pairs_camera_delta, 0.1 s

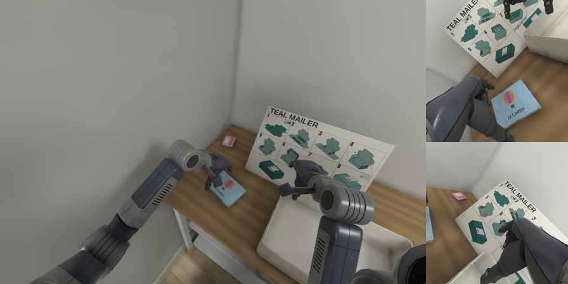R 266 127 582, 4 50 86, 12 -86 50, 65, tips 15 -8 124, 15 101 125, 6 44 75, -10 40 66, -21 39 59. L 23 136 655, 2 71 70, -76 47 -46, 71, tips 15 12 123, 15 -105 124, 6 -44 75, -10 -40 66, -21 -40 59. Base. Camera 658, 0 -72 -69

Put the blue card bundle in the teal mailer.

R: position x=+0 y=+0 z=+0 rotation rx=-0.2 ry=+0.2 rz=+0.4 grip=-1 index index_x=+0 index_y=-1 index_z=+0 middle middle_x=+0 middle_y=-1 middle_z=+1 ring ring_x=+0 ring_y=+0 ring_z=+0 little little_x=+0 little_y=+0 little_z=+0 | L: position x=+13 y=+4 z=+14 rotation rx=+0.2 ry=+0.1 rz=-0.1 grip=+1 thumb thumb_x=+0 thumb_y=+0 thumb_z=+0 index index_x=+0 index_y=+0 index_z=+0 middle middle_x=+0 middle_y=+1 middle_z=+0 ring ring_x=+0 ring_y=+0 ring_z=-1 little little_x=+0 little_y=+0 little_z=+0 | base forward=+0 left=+0 turn_left=+0.0
